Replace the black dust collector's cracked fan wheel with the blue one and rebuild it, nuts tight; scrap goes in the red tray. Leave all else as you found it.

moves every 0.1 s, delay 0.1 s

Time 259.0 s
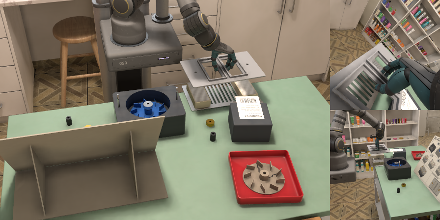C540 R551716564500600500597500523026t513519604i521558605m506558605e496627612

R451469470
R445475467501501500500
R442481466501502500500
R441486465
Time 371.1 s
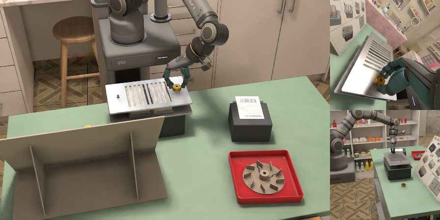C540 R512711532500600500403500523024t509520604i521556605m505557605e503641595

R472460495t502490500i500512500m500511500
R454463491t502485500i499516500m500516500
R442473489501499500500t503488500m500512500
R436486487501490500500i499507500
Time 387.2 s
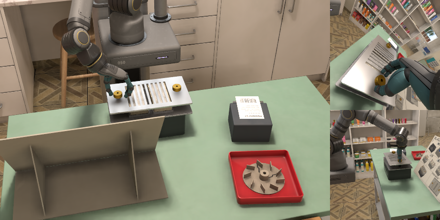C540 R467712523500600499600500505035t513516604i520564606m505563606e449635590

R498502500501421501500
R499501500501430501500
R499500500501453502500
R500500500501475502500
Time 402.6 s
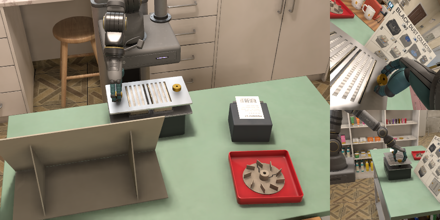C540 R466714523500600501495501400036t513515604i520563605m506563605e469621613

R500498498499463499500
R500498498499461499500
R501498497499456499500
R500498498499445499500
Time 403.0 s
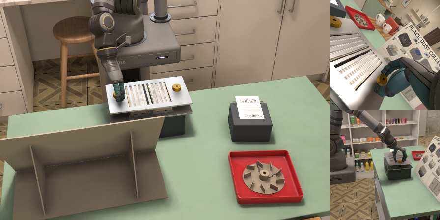C540 R466713523499600501534501406036t513515604i520563605m506563605e464622611

R500499498499434499500
R499500499499426499500
R498500500500422499500
R498501501500421500500
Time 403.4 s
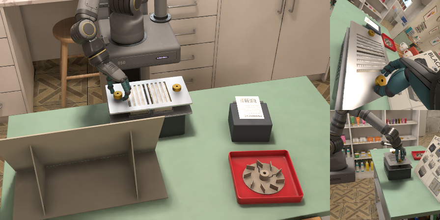C540 R467713522500600500587500450036t513515604i520563605m506563605e457626601

R498501501501421500500
R498501501501421501500
R498501500501421501500
R498501500501421501500
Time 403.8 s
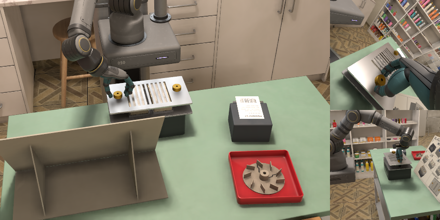C540 R467713523500600499594500535036t513515604i520563605m506563605e451638586

R498501500501428501500
R499501500501450501500
hold
hold
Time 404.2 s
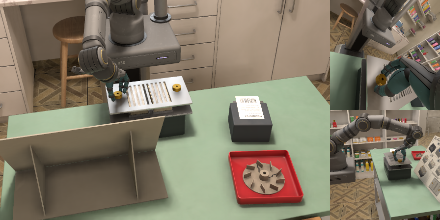C540 R466713523501600500548500588036t513515604i520563605m506563605e455649575

R500500500500496501500
hold
hold
R500500500500501501500t500501500i500499500m499499500
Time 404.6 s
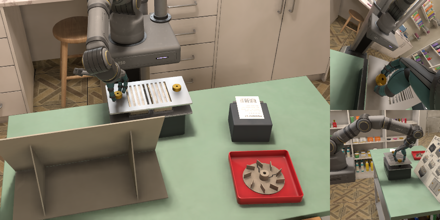C540 R466713523500600500543500590036t513515604i520563605m506563605e456651574

Rt500507500i500493500m499493500
R499500500500503500500t500509500i500492500m500492500
R499499500500505500500t500508499i500496499m500496499
R499499500500512500500t500498500i500499500m500498500
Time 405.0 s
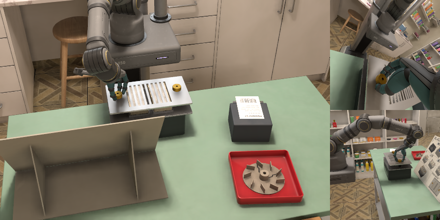C540 R466713523500600500545500590024t513520604i520557606m505557605e456650574

R500499500500522500500t500504499i500496499m500497499
R500499500500540500500t502516496i499490498m500491497
R500500500500557500500t503528490i498484495m499486494
R500500500500569499500t504530488i498484495m499486494
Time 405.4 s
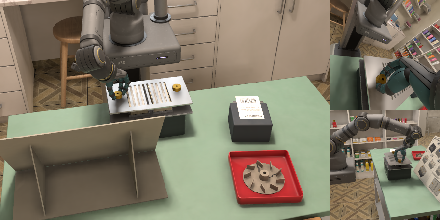C540 R466713523500600500562500579022t512521604i520556605m506556605e454648576

R500499500500575499500i498484495m499486494
R500499500500577499500t504530488
R500499500500578500500
R500499500500578500500t504530487
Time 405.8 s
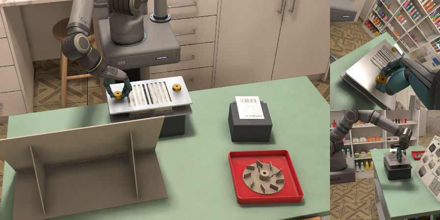C540 R466713523500600500600500502020t512522604i521554605m505554604e451636588

R500499500500578500500
R500500501500578500500
R500500501499576500500
R500499501499563500500
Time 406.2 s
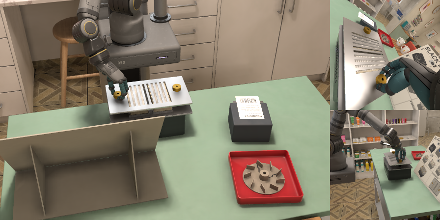C540 R466713523499600501567501425019t511522604i521554605m505554604e457625603

R500499500499549500500
R501500500499538500500t507530488i496484494m500487495
R501500500499532500500e520497508
R501500500499530500500
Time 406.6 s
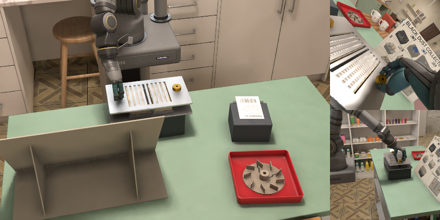C540 R466713523500600501516501401019t511523604i521555605m505555605e464621611

R502500499500530500500
R502500499500531500500
R502500499500531501500
R501500499500531501500
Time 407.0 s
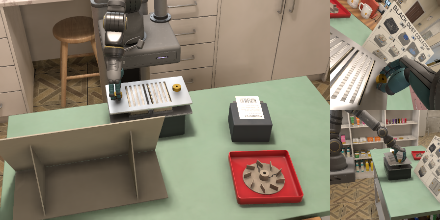C540 R466713523501600501482501402019t511523604i520555605m504555605e471621613

R501499499500533502500
R501500499500545502500t508529487
R501499498500559502500
R501499498500570502500
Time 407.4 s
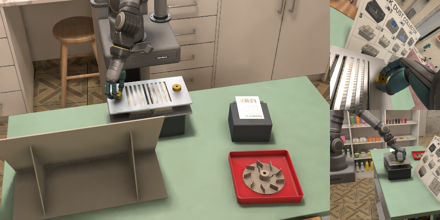C540 R466714523502600501451502413019t512523604i520556605m504555605e480622612

R501499498500572502500
R502499498500553502500
R502500499500531502500
hold
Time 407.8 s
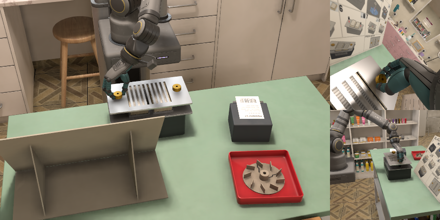C540 R466713523501600500405501468020t512522604i520555605m504554605e496631604

hold
hold
R501499498
hold
hold
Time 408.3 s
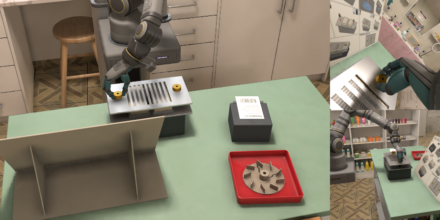C540 R466713523500600500402500479019t512523604i520555605m504554605e499633602

R501499498501510500500
R501499498500519500500
R501499498500518500500
hold
hold
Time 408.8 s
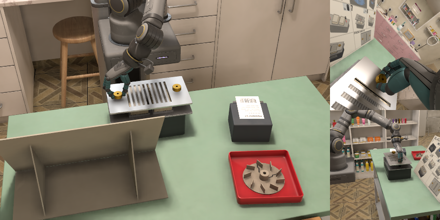C540 R466713523500600499400500493019t512523604i520555605m504554605e500636600

R501499499501502500500
hold
hold
hold
